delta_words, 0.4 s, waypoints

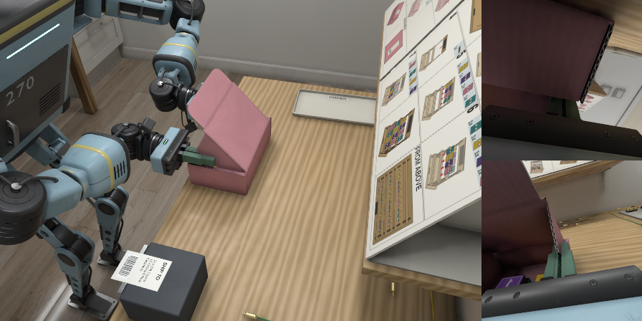R -85 595 638, 96 4 -29, -29 -1 -96, 2. L -25 591 824, 95 3 -30, 30 1 95, 2. Base. Camera 682, -2 69 73, 100 3 0

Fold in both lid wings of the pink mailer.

R down 1 tipaway 0 close 2 L left 45 up 10 away 24 tipaway 3 cw 2 tipleft 1 open 27 B500500500
